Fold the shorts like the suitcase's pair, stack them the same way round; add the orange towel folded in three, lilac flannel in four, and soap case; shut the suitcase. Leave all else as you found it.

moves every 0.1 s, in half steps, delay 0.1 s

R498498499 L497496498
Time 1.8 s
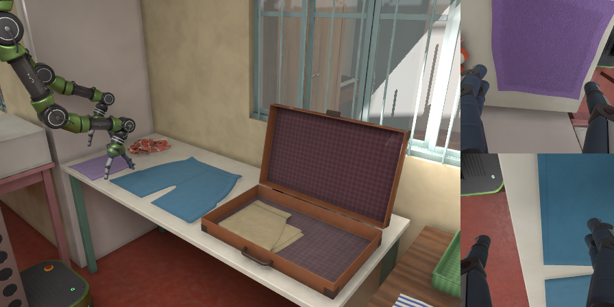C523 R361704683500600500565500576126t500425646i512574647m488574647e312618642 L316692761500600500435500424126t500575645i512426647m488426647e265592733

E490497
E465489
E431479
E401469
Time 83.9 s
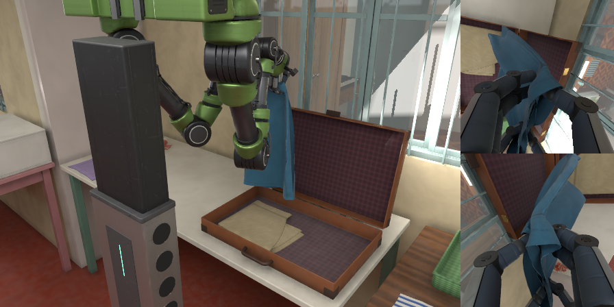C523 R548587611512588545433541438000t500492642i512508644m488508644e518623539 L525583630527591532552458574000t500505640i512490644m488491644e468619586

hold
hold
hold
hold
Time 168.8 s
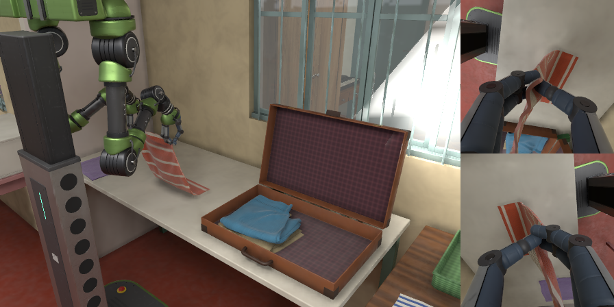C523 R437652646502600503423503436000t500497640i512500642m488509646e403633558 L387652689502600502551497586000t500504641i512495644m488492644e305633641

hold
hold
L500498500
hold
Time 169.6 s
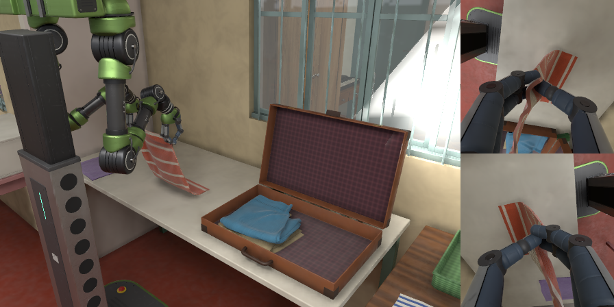C523 R438650646502600503423503436000t500497640i512500642m488509646e403633559 L387650689502600502551497586000t500504641i512495644m488492644e306633641

R510460510 L509460511503500497500
R514454514503500497500 L511454514
R516452515503500497500 L513452515503500497500
R514452517503500497500 L514452517
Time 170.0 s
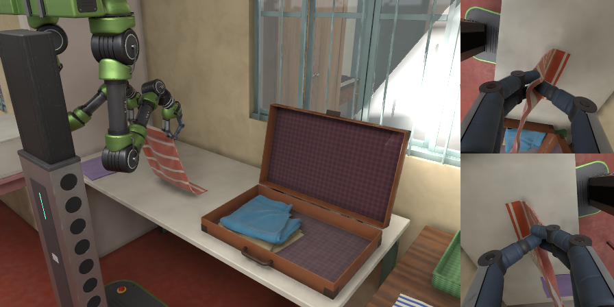C523 R440644648503600504423505436000t500497640i512500642m488509646e405634565 L389644691504600503550495586000t500504641i512495644m488492644e312635643

R514452517503500497500 L514454517504500499500
R516454518503500497500 L516454518
R516456518503500497500 L516454518504500499500
R517456520504500496500 L516454521504500496500
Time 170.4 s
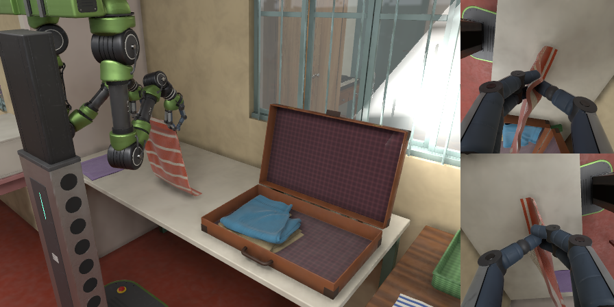C523 R443636652505600506423507437000t500497640i512500642m488509646e407635574 L392636695505600505550493586000t500504641i512495644m488492644e321635647

R517456520506500494500 L516456521506500494500
R517456520506500494500 L517458520506500494500
R519458521507500493500 L519458521508500494500
R519460524507500493500 L520458522508500494500
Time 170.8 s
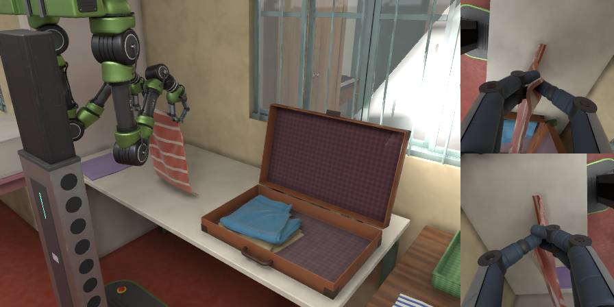C523 R446628656508599509423511437000t500497640i512500642m488509646e410635582 L395628699508599509550489586000t500504641i512495644m488492644e328635651

R521462524507500493500 L520460525508500494500
R519468521507500493500 L519466521507500493500
R514474517507500496500 L514474517506500494500
R507484510 L509484508
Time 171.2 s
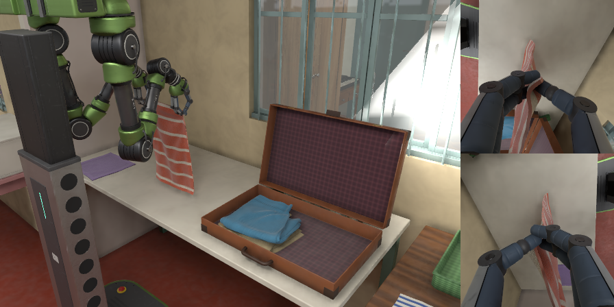C523 R451621661512598514424518437000t500497640i512500642m488509646e412635588 L400621704512598514550482585000t500504641i512495644m488492644e334635654

hold
R499496499
hold
hold
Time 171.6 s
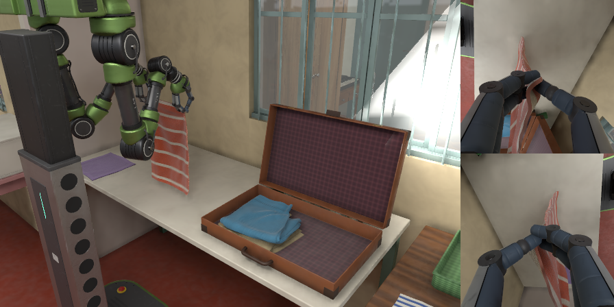C523 R451620661512598514424518438000t500497640i512500642m488509646e412635589 L400620704512598514549482585000t500504641i512495644m488492644e335635655

hold
hold
hold
hold
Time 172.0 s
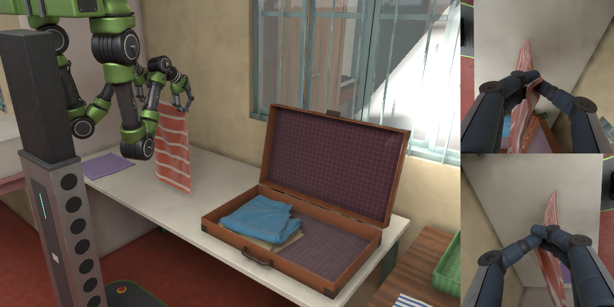C523 R451620661512598514424518438000t500497640i512500642m488509646e412635589 L400620704512598514549482585000t500504641i512495644m488492644e335635655

hold
hold
R503502503501500499500 L503502506501500499500
R509508511503500497500 L510508513503500497500
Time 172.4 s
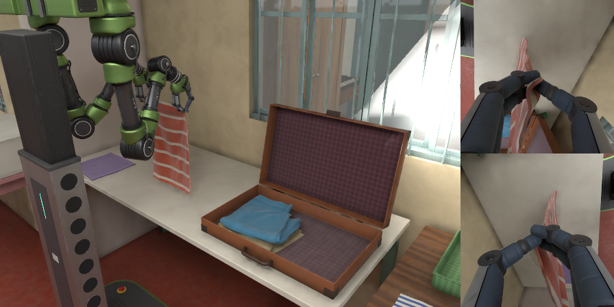C523 R451620662512598515424519438000t500497640i512500642m488509646e412635589 L400621705512598514549481585000t500504641i512495644m488492644e335635655

R519516521504500496500 L519514521504500496500
R523520528506500494500 L524520527506500494500
R526524531506500494500 L526524531506500494500
R526526531506500494500 L526526531507500496500
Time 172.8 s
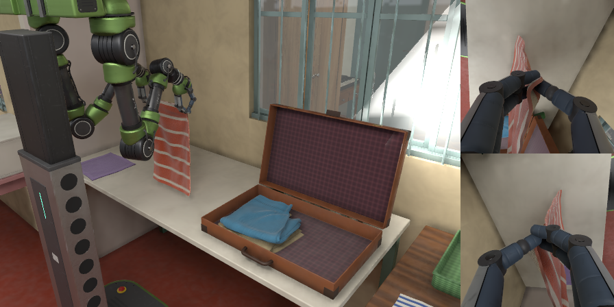C523 R454623666515597517425522438000t500497640i512500642m488509646e412635589 L404623709515598517549478584000t500504641i512495644m488492644e335635655

R527528529506500494500 L526528531507500496500
R526530528506500494500 L524530530506500494500
R524532530506500497500 L523532528504500496500
R523532528506500497500 L524532527504500496500
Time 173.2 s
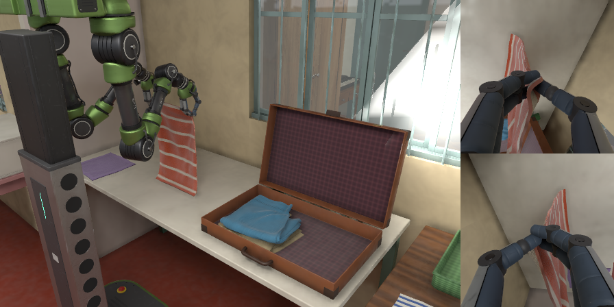C523 R460630672518596520425526439000t500497640i512500642m488509646e412635588 L409630715517596520548474584000t500504641i512495644m488492644e334635655

R523534528506500497500 L524532527504500496500
R524534527504500496500 L524534527504500496500
R523534525504500496500 L523534528504500496500
R521534527504500496500 L521534527504500496500
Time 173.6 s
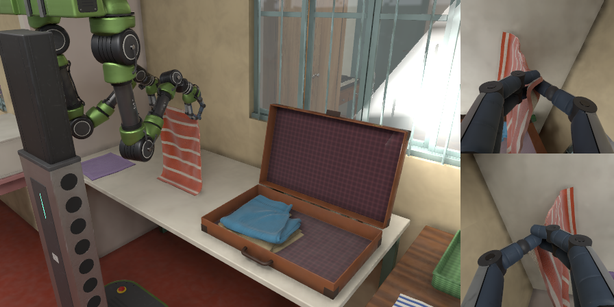C523 R465636678519596522426529440000t500497640i512500642m488509646e412635588 L414636721519596522548471583000t500504641i512495644m488492644e334635655

R521536527 L521534527
R521536527503500497500 L523536525503500497500
R523534525 L523536525
R523536525 L523536525
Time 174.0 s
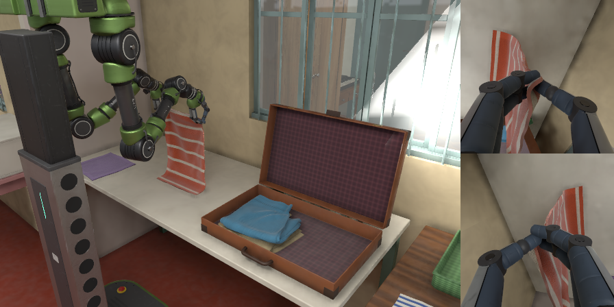C523 R468642682521595524426531440000t500497640i512500642m488509646e413635589 L418642725521595524547469583000t500504641i512495644m488492644e334635656

R523536525501500499500 L521536527501500499500
R521536524 L521536527
R520536525503500497500 L521536524503500497500
R520536525 L521536524
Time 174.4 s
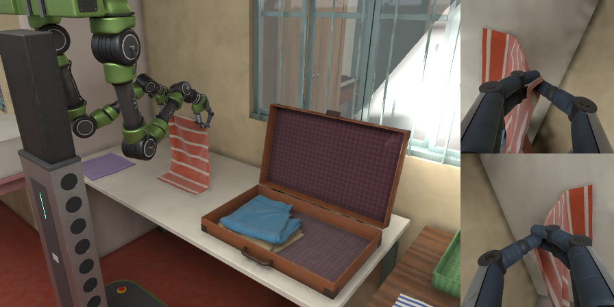C523 R473649687521595524426532440000t500497640i512500642m488509646e414634591 L422649730521595524547469582000t500504641i512495644m488492644e336634657

R521536524 L521536524
R521536524 L520536525501500499500
R523536525501500499500 L520536525
R523536525 L521536527504500499500
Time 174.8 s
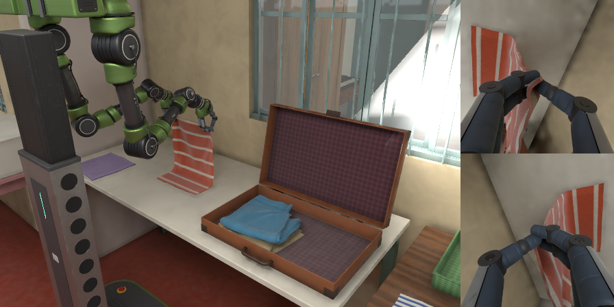C523 R477656692522594525427533440000t500497640i512500642m488509646e416634593 L426656735522594525547468582000t500504641i512495644m488492644e339634659

R523536525504500499500 L523536525
R520536525 L521536524
R520536525 L521536524
R520536525 L521536527
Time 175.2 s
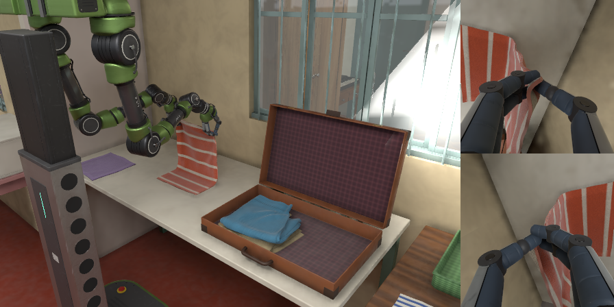C523 R482663698522594526427534441000t500497640i512500642m488509646e418633596 L431663741522594526547466582000t500504641i512495644m488492644e342633662

R523538525 L521536527
R523536525 L521534527
R523536525 L523534525
R521534524 L523536525
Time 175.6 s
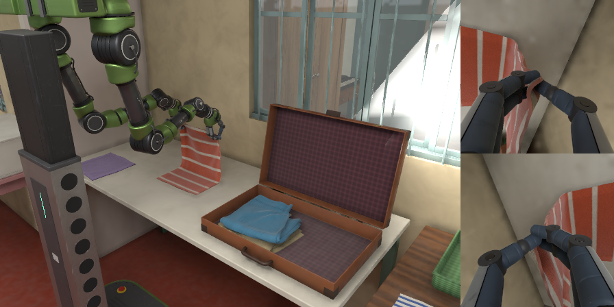C523 R485670702522594526427534441000t500497640i512500642m488509646e420632601 L435669745522594526547466582000t500504641i512495644m488492644e346631665

R521534524 L521536524
R520536525 L520536525
R521536527 L521534527
R521536527 L521534527
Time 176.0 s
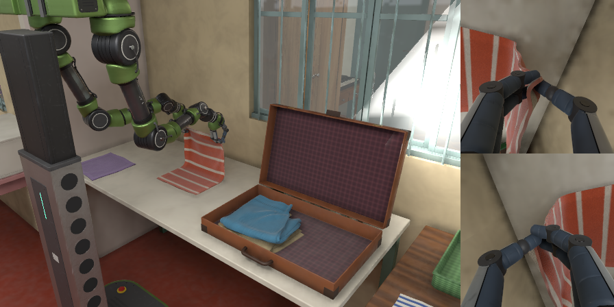C523 R490676707522594526427534441000t500497640i512500642m488509646e424630606 L439676750522594526547466582000t500504641i512495644m488492644e350629669

R523536525 L523536525
R521534524 L521534524
R517528520 L517528520
R513520515 L513520515
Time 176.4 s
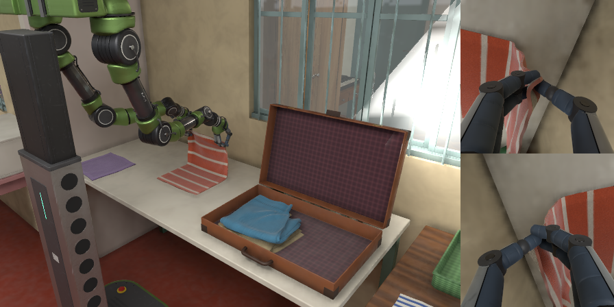C523 R494683712522594526427534441000t500497640i512500642m488509646e427627612 L444683755522594526547466582000t500504641i512495644m488492644e355627673

L506512508
R501504501
hold
hold
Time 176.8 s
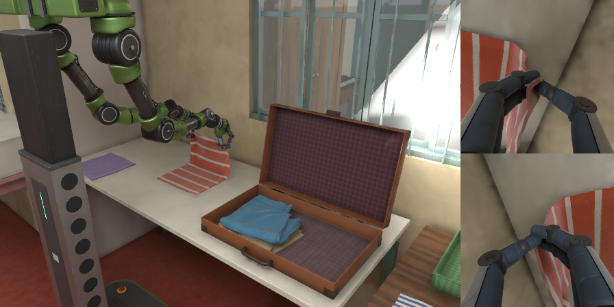C523 R495686713522594526427534441000t500497640i512500642m488509646e428626613 L445685757522594526547466582000t500504641i512495644m488492644e357626674

hold
hold
hold
hold
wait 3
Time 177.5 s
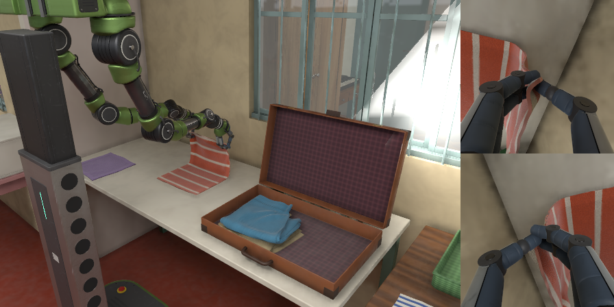C523 R495686713522594526427534441000t500497640i512500642m488509646e428626613 L445685757522594526547466582000t500504641i512495644m488492644e357626674

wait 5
R510506510499498499500 L507506510500502500500
R519516521 L516516521500504500500
R523524525499496499500 L519524527
R517528522 L516530524500504500500
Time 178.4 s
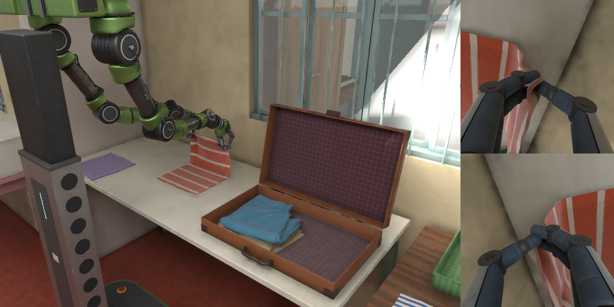C523 R497687716523594526428534440000t500497640i512500642m488509646e431623617 L447687759522594526548466581000t500504641i512495644m488492644e360623678

R511530514499496499500 L510530515
R504528507 L503530506
R497530494500498500500 L494532494500502500500
R490532487500498500500 L490532487
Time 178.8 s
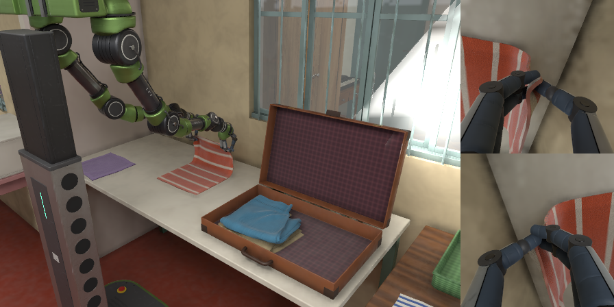C523 R500694719522594526429534438000t500497640i512500642m488509646e433621621 L448694762523594525549466580000t500504641i512495644m488492644e363621681

R483538477 L483536480
R479540473 L480538475
R476538470 L476538470
R476536470 L474538469
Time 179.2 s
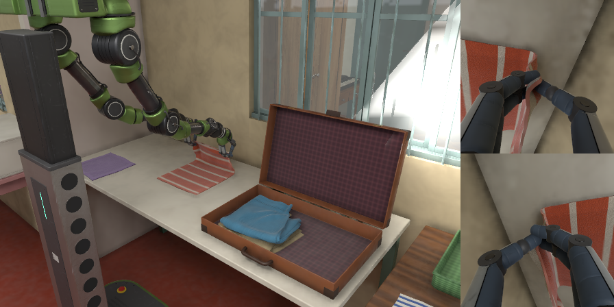C523 R497700715522594525429534438000t500497640i512500642m488509646e432622619 L446700759523594525550466580000t500504641i512495644m488492644e361622679

R476536470 L473536471
R477532472 L476534473
R476532470 L476532473
R477530472 L476530473
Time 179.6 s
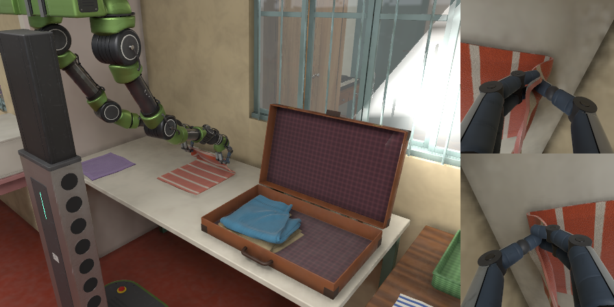C523 R493707710522594525429534438000t500497640i512500642m488509646e429625615 L442707754523594525550466580000t500504641i512495644m488492644e358625676

R477530472499500501500 L474530472499500501500
R477528472 L476528473
R477526472 L479526473
R477526472499500501500 L479526473
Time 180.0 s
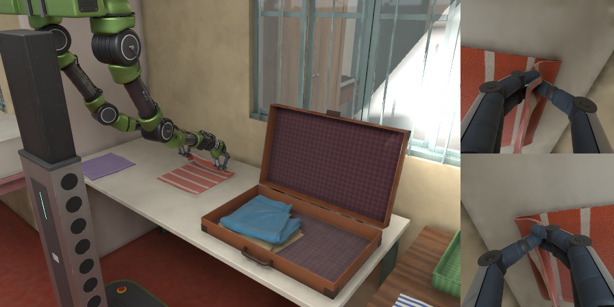C523 R488714705522594525429533438000t500497640i512500642m488509646e427627612 L437714748522594525550467580000t500504641i512495644m488492644e355627673

R479522476 L480522475499500501500
R480520478 L479520476
R481520479 L481520479
R483518480499500501500 L483518480
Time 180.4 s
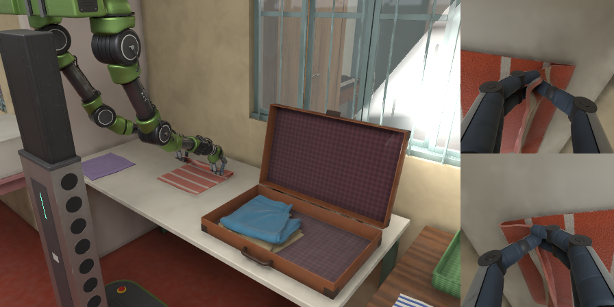C523 R485717701521595524429532437000t500497640i512500642m488509646e425628609 L434717745521595524550468580000t500504641i512495644m488492644e353628671

R483516480 L484516482499500501500
R486516480 L484516482
R486514480499500501500 L486514483
R487510485 L486512483
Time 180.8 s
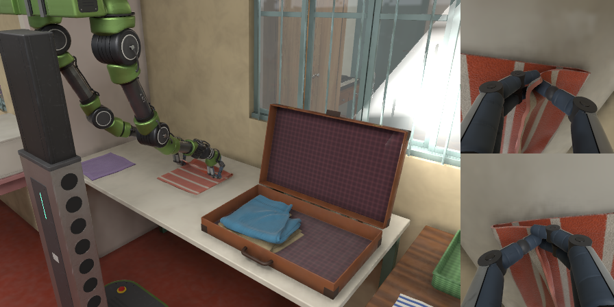C523 R482721698520595524429531437000t500497640i512500642m488509646e424629607 L432721742521595523550469581000t500504641i512495644m488492644e351629669

R490506490
L494502494
hold
R500498497
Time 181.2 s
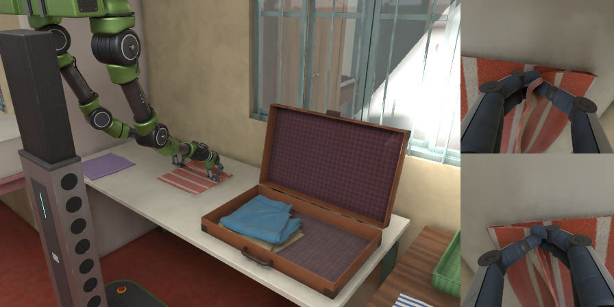C523 R481722697520595523429530437000t500497640i512500642m488509646e423630607 L430722740521595523550469581000t500504641i512495644m488492644e350629669

hold
hold
hold
hold
R503496503497500503500 L499496499497500503500
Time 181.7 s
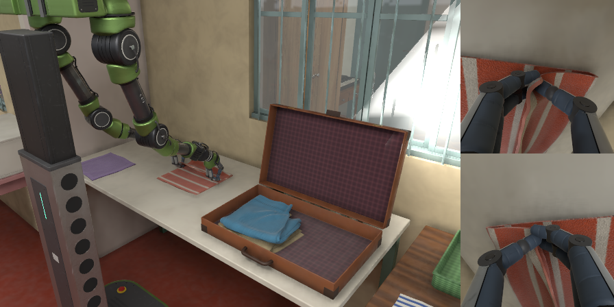C523 R481722696520595523429530437000t500497640i512500642m488509646e423630606 L430722740521595523550469581000t500504641i512495644m488492644e350629669

R504496507494500503500t500518489i500488494m500479489 L499494499494502506500t500480488i500516492m500519491
R506494508493500504500t500513493i500492496m500483492 L500494500493502507500t500484491i500512494m500516493
R504494507492498506500t500511495i500495497m500485493 L500494500492502509500t500486493i500511495m500514494
R504494504493498507500t500506498i500499499m500490495 L500494500492502509500t500491496i500506497m500509496
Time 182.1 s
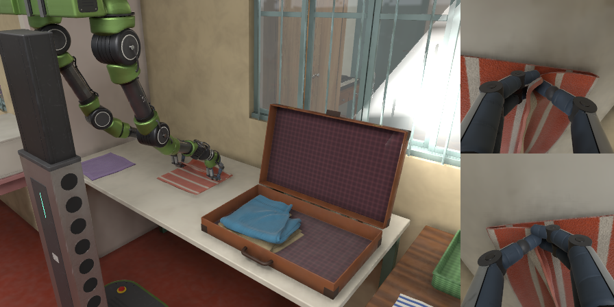C523 R482722698517597519428526436000t500497641i512501643m488509646e425628609 L430722740517597520552474581000t500504641i512495644m488492645e352629670

R503494503493498507500t500495502i500507502m500499499 L500494500493502507500t500503502i500497501m500499500
R501496501493498507500t500484505i500516504m500509501 L499496499493502507500t500514504i500488502m500490502
R499496501492498506500t500487504i500511503m500506500 L499498496493502507500t500513504i500490502m500493501
R497498497492498506500t500484503i500515502m500513501 L499498496493502507500t500518503i500484502m500487501
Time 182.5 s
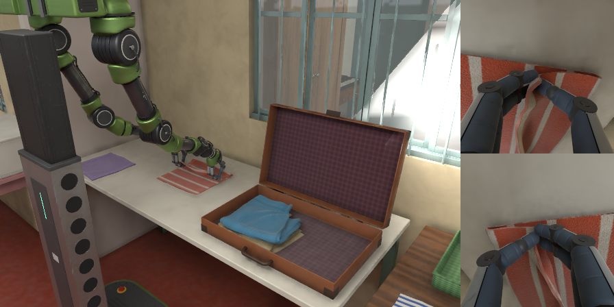C523 R483721698513598516428520434007t500488644i512511645m488513646e427627612 L430722740513598515554480582007t500511644i512488646m488487646e353628671

R496498496493498504500t500495501i500505501m500505501 L499496496493502507500t500506501i500494501m500496501
R496498493494498506500t500490500i500511500m500510500 L496496496494502506500t500510500i500490500m500490500
R494498492494498506500t500497500i500504500m500503500 L493498493493502504500t500503500i500497500m500496500
R491498489494498506500t500493500i500508500m500507500 L490498490493502504500t500507500i500494500m500493500
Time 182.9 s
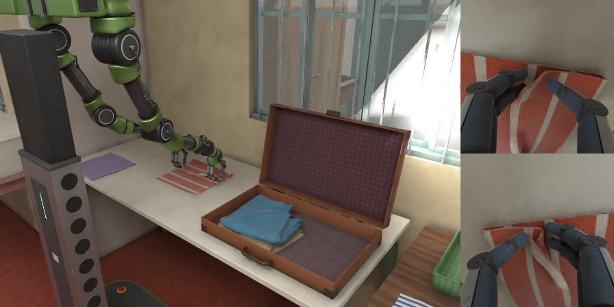C523 R482721698509599511428514432031t500475646i512523646m488523647e427626613 L430721739509599511556486582032t500525646i512476647m488476647e354627672

R489498486496498504500 L490498487494502506500t500504500i500496500
R484500482494498503500m500504500 L489498486
R481498479496498501500 L486498483497502503500
R479498476497498503500 L483498480497502503500
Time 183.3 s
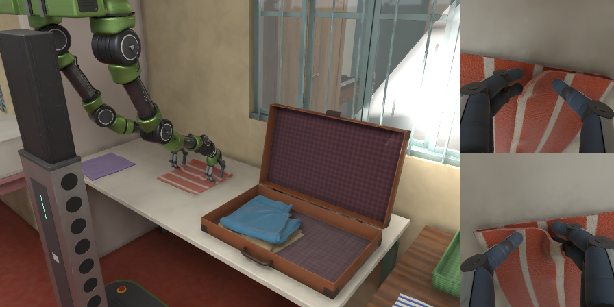C523 R480722695507599508429511431039t500471646i512528647m488527647e426628611 L428721737507599508557490582039t500529646i512473647m488473647e353628671

R476498473497496503500 L481496479497504503500
R476496473497496503500 L479496476497504503500
R474496472496496501500 L481496476497504503500
R476494473497498503500 L480494475497502503500
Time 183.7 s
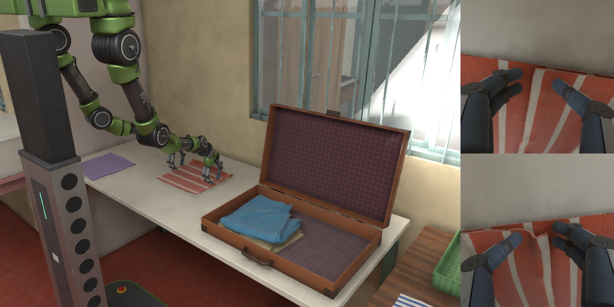C523 R476721691506600506430508429040t500471646i512528647m488528647e423630605 L425721734505600506559492580040t500529646i512472647m488472647e349630668

R476492473497498503500 L480492475497502503500
R477486475497498503500 L479486476497502503500
R477480475 L479480476497504503500
R477478475497496503500 L477476475
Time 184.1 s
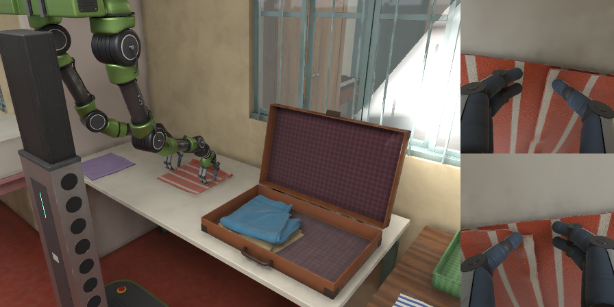C523 R472720686504600505431506428040t500471646i512528647m488528647e419632599 L421719730503600504560495580040t500529646i512472647m488472647e344632664

R477478475 L479476473499504501500
R476480476497496503500 L477482472
R476486476 L479486473499502501500
R477492475497498500500 L479492473497502503500
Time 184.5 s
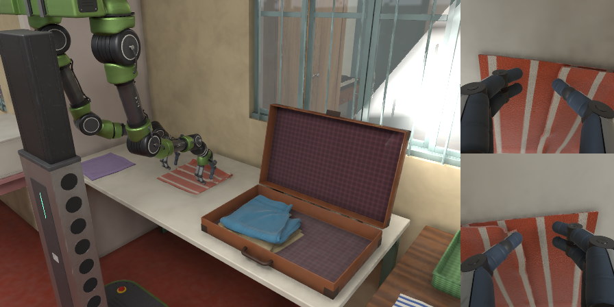C523 R467716681502600503433504426040t500471646i512528647m488528647e416634593 L417716724502600503562496578040t500529646i512472647m488472647e339634660

R476496473 L479496473
R476498473499498501500 L477498472497502500500
R476500473 L476500470
R476498473500496500500 L477498472500502500500
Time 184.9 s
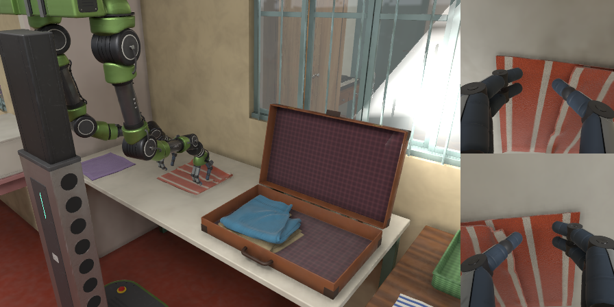C523 R463716677502600502433503426040t500471646i512528647m488528647e414635588 L413715719502600502563498578040t500529646i512472647m488472647e334635656

R476498473 L477498472
R476498473500498500500 L477498472499504501500
R476500473499498501500 L477500472
R476500473 L477500472
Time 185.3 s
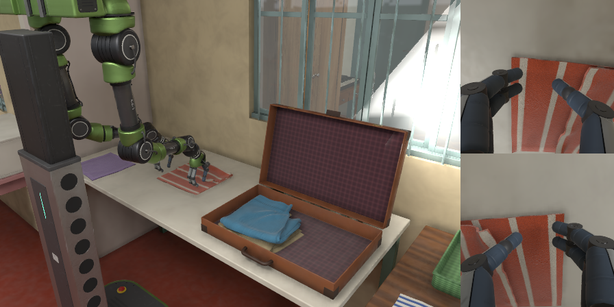C523 R459715673502600502434503425040t500471646i512528647m488528647e411635583 L409715715501600502564498577040t500529646i512472647m488472647e329635653

R476500473499498501500 L477500475500502500500
R484498482 L484498482
R491498489
hold
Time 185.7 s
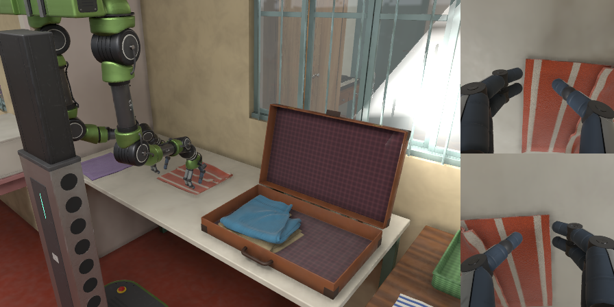C523 R456715669501600501435502424040t500471646i512528647m488528647e409635579 L406715711501600501565498576040t500529646i512472647m488472647e326635650

L499500499
R500500500
hold
L499498499
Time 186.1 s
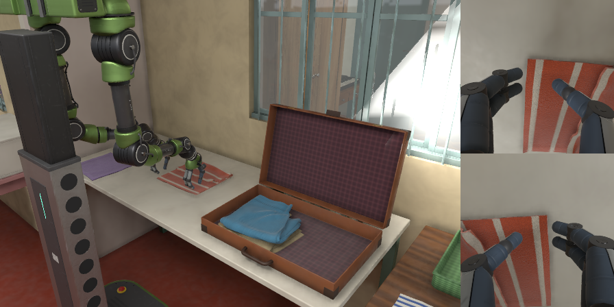C523 R456716669501600501435502424040t500471646i512528647m488528647e409635579 L406715711501600501565498576040t500529646i512472647m488472647e326635650

R499500499 L499500499
R499506499 L499506499
R497512500 L500512497
R497520500501502499500 L500520497500498500500
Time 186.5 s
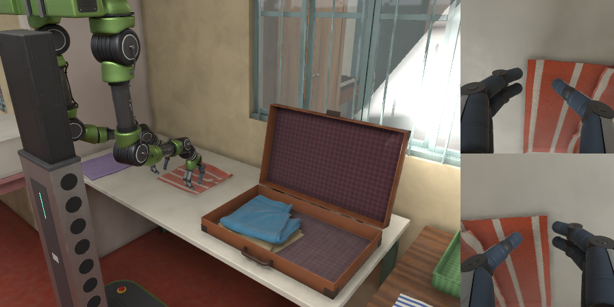C523 R456717669501600501435502424040t500471646i512528647m488528647e409635579 L406716711501600501565498576040t500529646i512472647m488472647e326635650

R497524500 L500524497501498499500
R496524499 L500526497501498499500
R496522499501502499500 L499524496501498499500
R496518499 L500520497501498499500
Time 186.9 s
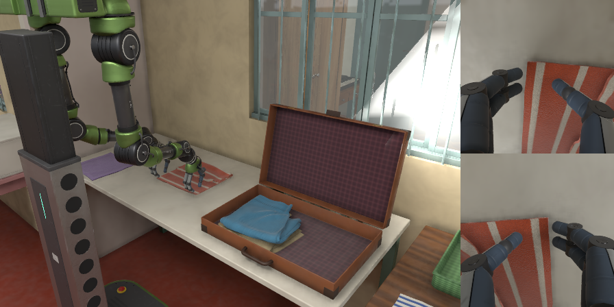C523 R455721669502600502434503425040t500471646i512528647m488528647e410635580 L406721711501600502564498577040t500529646i512472647m488472647e327635651

R499512499 L497512497
R499506499 L499506499
hold
hold
